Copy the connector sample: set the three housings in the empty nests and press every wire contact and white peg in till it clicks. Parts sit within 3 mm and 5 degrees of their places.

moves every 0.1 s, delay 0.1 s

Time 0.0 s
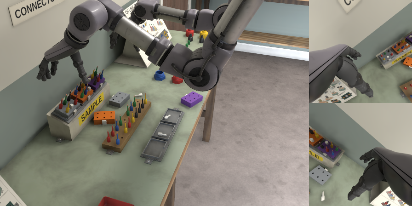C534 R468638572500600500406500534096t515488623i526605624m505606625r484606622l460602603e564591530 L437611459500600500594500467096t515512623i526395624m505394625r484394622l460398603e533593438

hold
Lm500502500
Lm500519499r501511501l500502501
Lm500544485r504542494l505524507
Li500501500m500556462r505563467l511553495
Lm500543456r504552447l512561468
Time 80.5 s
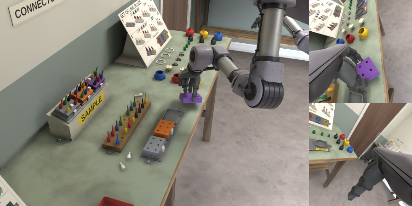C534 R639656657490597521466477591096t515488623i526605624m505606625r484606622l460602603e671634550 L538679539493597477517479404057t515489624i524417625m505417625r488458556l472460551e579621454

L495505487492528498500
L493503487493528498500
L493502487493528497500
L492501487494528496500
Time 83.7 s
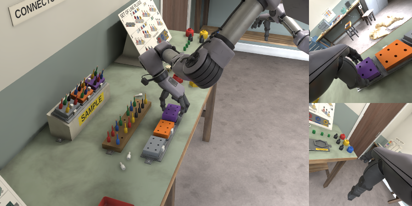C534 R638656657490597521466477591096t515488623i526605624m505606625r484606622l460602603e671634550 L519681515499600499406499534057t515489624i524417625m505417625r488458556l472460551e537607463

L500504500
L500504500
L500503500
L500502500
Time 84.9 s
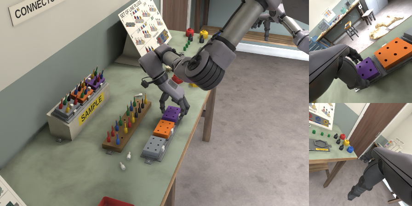C534 R638656657490597521466477591096t515488623i526605624m505606625r484606622l460602603e671634550 L519684515499600499406499534062t515492624i524415626m505415625r488458556l472460551e538609464

Lt500504500i500495500m500495500r500500501
Lt500508500i501493500m500492500r500501505l500501504
Lt500508500i501492500m500491500l501502505
Lt500505500i500496500m500495500r500501505l501502506
Lm500499500r500501505l500501505
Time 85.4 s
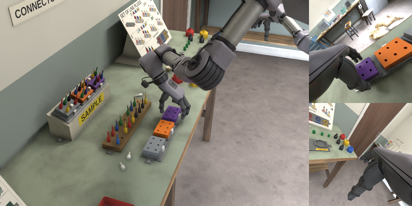C534 R638656657490597521466477591096t515488623i526605624m505606625r484606622l460602603e671634550 L519684515499600499406499534077t515499624i525407626m505407625r488459560l473462555e538609464

Lm500501500r500501505
hold
Lt500499500l500500501
hold
hold
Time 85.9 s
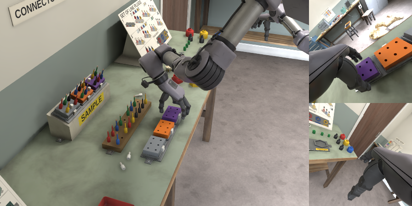C534 R638656657490597521466477591096t515488623i526605624m505606625r484606622l460602603e671634550 L519684515499600499406499534077t515499624i525407626m505407625r489460566l473462559e538609464

L500493500
L500485500
L499479500
L499478500
L500485500
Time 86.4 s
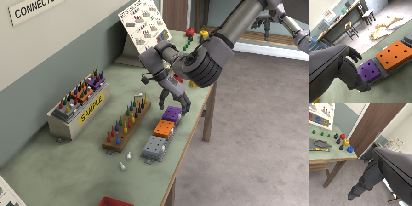C534 R638656657490597521466477591096t515488623i526605624m505606625r484606622l460602603e671634550 L519679515498600499406499534077t515499624i525407626m505407625r489460566l473462559e535604462

hold
hold
hold
hold
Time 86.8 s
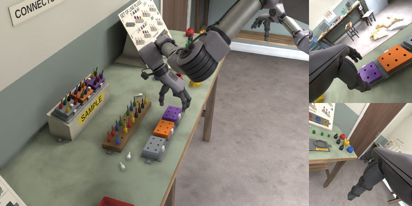C534 R639656657490597521466477591096t515488623i526605624m505606625r484606622l460602603e671634550 L519675515499600499406499534077t515499624i525407626m505407625r489460566l473462559e531600460

Lt500502500i500498500m500506499
Lt500505500i500494500m500526491
Lt500510500i501491500m500541474
Lt501511499i501491499m500541460
Li501494499m500525460
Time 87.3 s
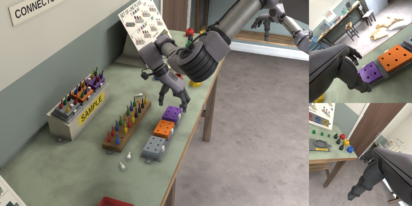C534 R638656657490597521466477591096t515488623i526605624m505606625r484606622l460602603e671634550 L519675515499600499406499534073t515504624i525401626m505432616r489460566l473462559e531600460

hold
Lm500502489
Lt500501500m500500496
L500499500t500495501i500502500
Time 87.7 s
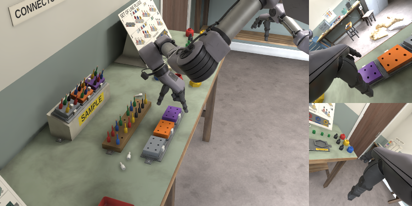C534 R638656657490597521466477591096t515488623i526605624m505606625r484606622l460602603e671634550 L519675515499600499406499534071t515512623i526395625m505457576r489460566l473462559e531600460

L500495500t500491501i500505501
L500492500t499487501i499508501
L500493500t500488501i499510501
Li499511500
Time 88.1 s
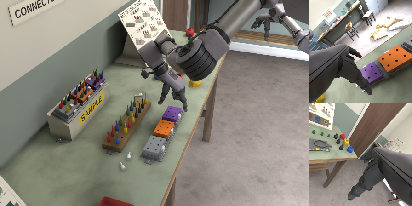C534 R638656657490597521466477591096t515488623i526605624m505606625r484606622l460602603e671634550 L519673515499600499406499534062t515505624i525400626m505456574r489460566l473462559e530598460

Lt500496499i499511495
Lt499499496i499510490
Lt500496493i500510487
Lt500492489i499509488
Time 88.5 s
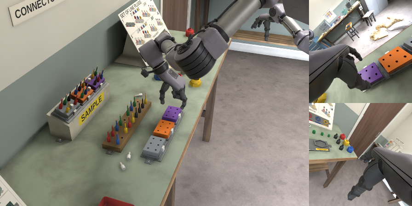C534 R638656657490597521466477591096t515488623i526605624m505606625r484606622l460602603e671634550 L519672515499600499406499534044t515495624i524417619m505456574r489460566l473462559e529597459

Lt500490486i499509493 B496500503
Lt500490489i499510497 B486499511
Lt500490494 B471498522
Lt500490498i499505500 B457497533
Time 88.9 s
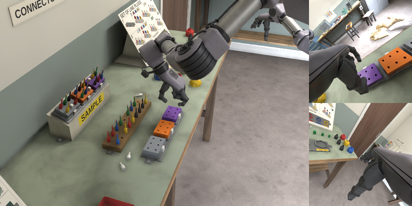C534 R637655656489597521465477591096t515488623i526605624m505606625r484606622l460602603e672634548 L519672513499600499406499533028t515485610i523427610m505456574r489460566l473462559e531597456

Lt500494500i499505500 B446495542
Lt500497500 B439494547
Lt500499500 B437494548
Lt500499500 B442495544
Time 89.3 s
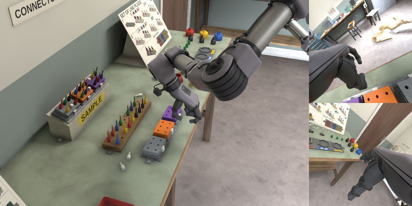C534 R633655637487597519455477586096t515488623i526605624m505606625r484606622l460602603e679633534 L532672481499600499402499522016t515476609i523434610m505456574r489460566l473462559e549597427

Lt500497500 B449495539
Lt500499499i500502499 B461496531
Lt501493498i500507497m500500498r500500498l500500498 B476498519
Lt500498500i500499500m500500499r500500501l500500501
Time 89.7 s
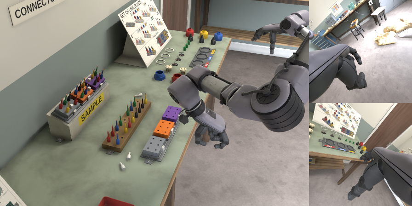C534 R632656616486597517446477581096t515488623i526605624m505606625r484606622l460602603e688633520 L549673450499600499401499511013t515474609i522436610m505456574r489460566l473462559e571597399

Lm500500501r500500501l500500501
Lm500500501l500500501
Lt500501500
hold
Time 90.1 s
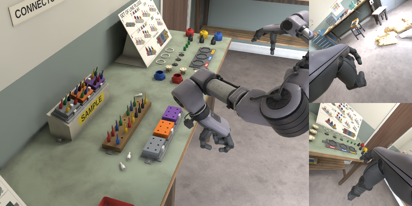C534 R631655615485597518445477580096t515488623i526605624m505606625r484606622l460602603e690634519 L550672448499600499400499510011t516471609i523435609m505456574r489460566l473463560e574597396

hold
hold
L496499499498496502500
L492499497495490504500
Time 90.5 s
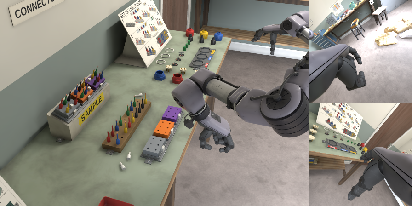C534 R631656615485597517445477580096t515488623i526605624m505606625r484606622l460602603e689634519 L550672448499600499400499509011t516472608i523435609m505456574r489460566l473462560e574596396

L487501496492484507500
L485503495490480509500
L484504495489477510500
L483504495489475510500
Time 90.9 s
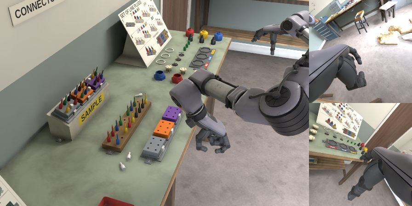C534 R631656615485597517445477580096t515488623i526605624m505606625r484606622l460602603e690634519 L545673446492599488401491490011t516472608i523435609m505456574r489460566l473462560e573595396

L482505496489474510500
L483505496490474510500
L484505496491474510500
L484505495491474510500
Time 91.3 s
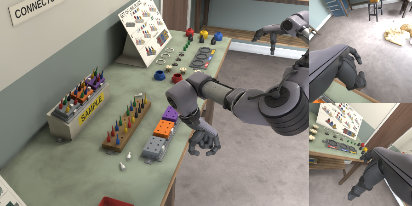C534 R631656615485597518445477580096t515488623i526605624m505606625r484606622l460602603e690634519 L538675443487594468413474459011t516472608i523435609m505456574r489460566l473462560e573596396

L484505496492473510500
L485505497493473510500
L485505496493473510500
L485505497494473509500
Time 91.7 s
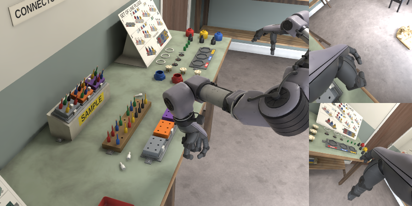C534 R631656615485597518445477580096t515488623i526605624m505606625r484606622l460602603e690634519 L532676441489587453439457434011t516472608i523435609m505456574r489460566l473462560e573596397

L485505498495473509500
L484505498496472510500
L484505498497472510500
L484505498497472509500
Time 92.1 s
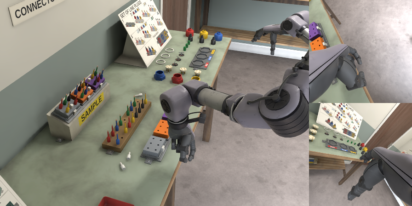C534 R631656615485597517445477580096t515488623i526605624m505606625r484606622l460602603e690634519 L526678439499583444474445420011t516472608i523435609m505456574r489460566l473462560e574598397

L484505499498472509500
L484505499499472509500
L484505499500472509500
L484505500500472510500
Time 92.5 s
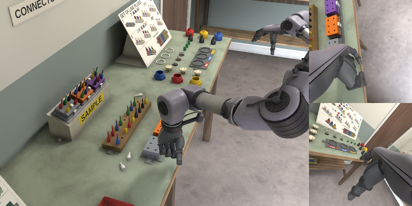C534 R631656615485597518445477580096t515488623i526605624m505606625r484606622l460602603e690634519 L519680438512581443514442420011t516472608i523435609m505456574r489460566l473462560e574599398

L483505501501472510500
L483504500502472510500
L482504500503472509500
L482504500504472509500
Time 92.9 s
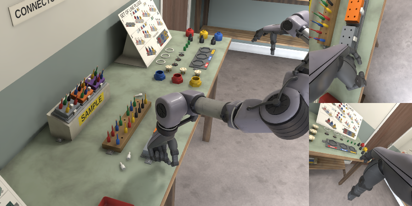C534 R631656615485597518445477580096t515488623i526605624m505606625r484606622l460602603e690634519 L513682439523584451551447432011t516472608i523435609m505456574r489460566l473462560e575601400

L481504501505473510500
L481503500505473510500
L481502500506472510500
L481502501507473510500
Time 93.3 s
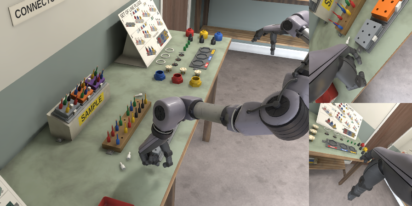C534 R631656615485597517445477580096t515488623i526605624m505606625r484606622l460602603e690634519 L505684439527590467580459456011t516472608i523435609m505456574r489460566l473462560e576604401

L480502501508473510500
L480502501509473510500
L480501501510474510500
L481500501511474510500
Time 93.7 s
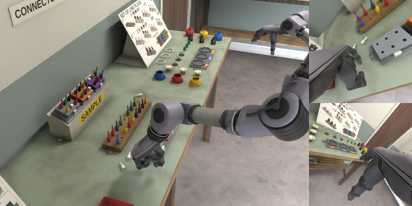C534 R631656615485597517445477580096t515488623i526605624m505606625r484606622l460602603e690634519 L497685440524596487596475486011t516472608i523435609m505456574r489460566l473462560e577606403

L481500500512475510500
L481500501513475511500
L482500501514475510500
L483499501515475510500
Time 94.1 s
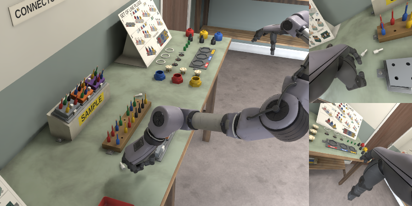C534 R631656615485597517445477580096t515488623i526605624m505606625r484606622l460602603e690634519 L489685441510599510598488518011t516472608i523435609m505456574r489460566l473462560e578608405

L482498501516477510500
L483499502516477510500
L486500503517478509500
L488501503516481508500
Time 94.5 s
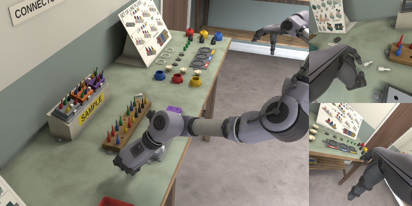C534 R631656614485597517445477580096t515488623i526605624m505606625r484606622l460602603e690634519 L481684443490594532587493548011t516472608i523435609m505456574r489460566l473462560e579611408

L491505502513486506500
L495508502509490504500
L498507501
hold
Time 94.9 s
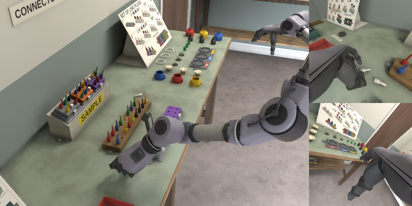C534 R631656615485597518445477580096t515488623i526605624m505606625r484606622l460602603e690634518 L476686444474586545576490564011t516472608i523435609m505456574r489460566l473462560e580614411

L499500500500500500500
hold
hold
L497503501500499500500
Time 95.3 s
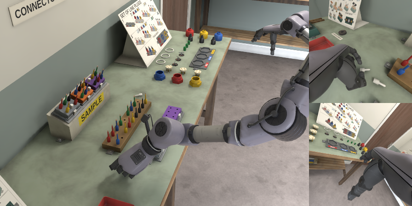C534 R631656615485597517445477580096t515488623i526605624m505606625r484606622l460602603e690634519 L476686444473585545575489565011t516472608i523435609m505456574r489460566l473462560e580615412

L494507502500498500500
L495511502
L498512501
L500509500
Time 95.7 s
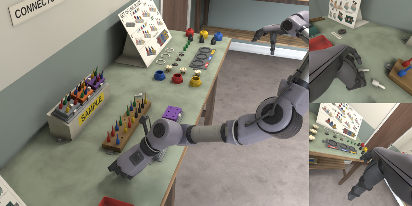C534 R631655615485597518445477580096t515488623i526605624m505606625r484606622l460602603e690634518 L474689445472585545574489566011t516472608i523435609m505456574r489460566l473462560e580617417

L500505500
L500502500
hold
hold
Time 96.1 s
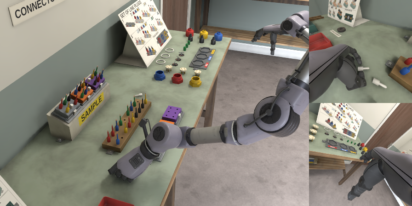C534 R631656615485597518445477580096t515488623i526605624m505606625r484606622l460602603e690634518 L474692445472585545574489566011t516472608i523435609m505456574r489460566l473462560e579618419

hold
Lt500498500i500502500
Lt500494500i500505500
Lt500495500
Li500505500
Li500505500
Lt500499500i500505500
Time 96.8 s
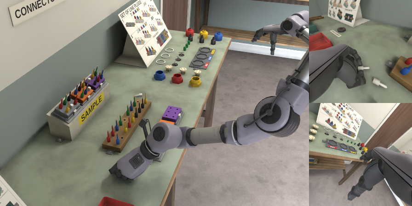C534 R631656615485597517445477580096t515488623i526605624m505606625r484606622l460602603e690634519 L474692445472585545574489566004t516467608i522440610m505456574r489460566l473462560e579618419

Lt500498500i500505500
Lt500501500i500501499
Lt500497498i500503497m500500498r500500498l500500499
Lt501494497i500506496m500500497r500500497l500500497
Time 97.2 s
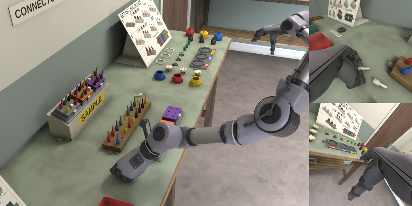C534 R631656615485597517445477580096t515488623i526605624m505606625r484606622l460602603e690634519 L474691445472585545574489566002t516467608i522443610m505456574r489460566l473462560e579618419

Lt501495498i500504498m500500497
Lt501495498i500505498m500500497r500500497
Lm500500497r500500497l500500498
Lt500497499i500503499m500500497l500500498
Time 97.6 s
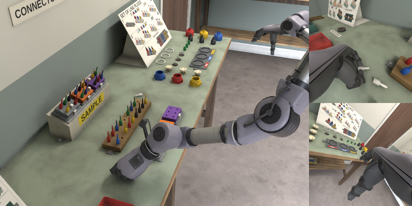C534 R631656615485597517445477580096t515488623i526605624m505606625r484606622l460602603e690634519 L474692445472585545574489566001t516466608i522444609m505456571r489460563l473462557e579618419

Lm500500497r500500497l500500498
L500499500m500500497l500500498
L500494500m500500497r500499498l500499498
L500486500
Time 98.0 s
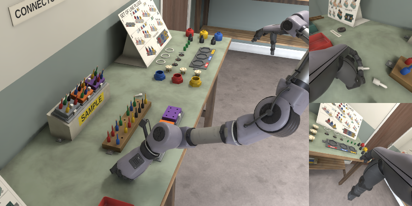C534 R631656615485597517445477580096t515488623i526605624m505606625r484606622l460602603e690634519 L474691445472585545574489566001t515466608i522444609m505456567r489460560l473462555e580618419

L499475500
L501470500499501500500
L506475505492507502500
L512486510485514503500t501496499r500499499l500499499
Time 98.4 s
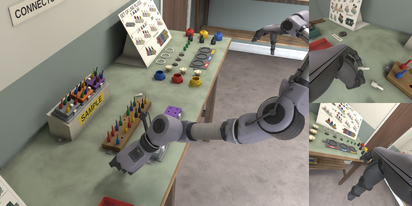C534 R631656615485597517445477580096t515488623i526605624m505606625r484606622l460602603e690634519 L474683445472585544574490566001t515466608i522444609m505456565r488459559l473462553e579614412

L515496513481518504500t501495498i499505498m500499499r500499498
L515499512479520505500t501497499i500503499
L516500511477520506500
L516500511477519506500r500500501
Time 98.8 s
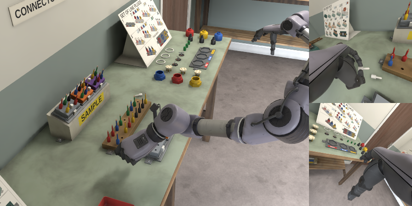C534 R631656615485597517445477580096t515488623i526605624m505606625r484606622l460602603e690634519 L480679449476593528588509548001t515466608i522444609m505455564r488458557l472461552e583614409

L516500512477519507500m500500501
L515499512477518507500
L515498511476517507500
L515497512476517507500
